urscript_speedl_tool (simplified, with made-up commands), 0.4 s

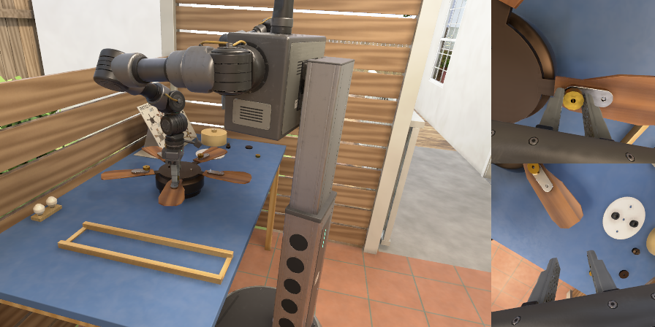R -66 370 1537, 0 100 0, -59 0 81, 40. L -235 551 1142, 0 100 0, -1 0 -100, 27. Base. Camera 1436, 2 39 92, 100 -6 0

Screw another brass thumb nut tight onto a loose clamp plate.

right: speedl(in_tool([0.000, 0.000, 0.000, 0.00, 0.00, 0.00]), a=5)
right: rq_move(162)
left: speedl(in_tool([-0.001, 0.001, 0.000, 0.00, -0.01, 2.22]), a=5)
left: rq_move(219)
set_base([0.000, 0.000, 0.000])
